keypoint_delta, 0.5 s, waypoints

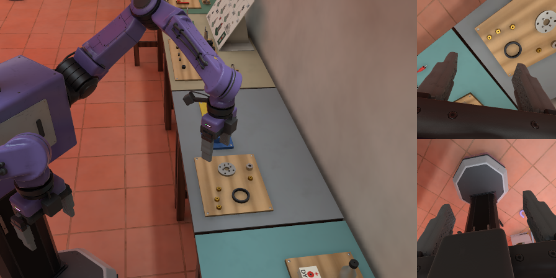R -295 712 508, 0 100 0, -53 0 -85, 94. L 69 704 778, 0 100 0, 59 0 81, 74. Camera 956, 5 65 75, 100 -7 0

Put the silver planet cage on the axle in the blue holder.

R501500501499500499499500499 L552638642529500468472500534
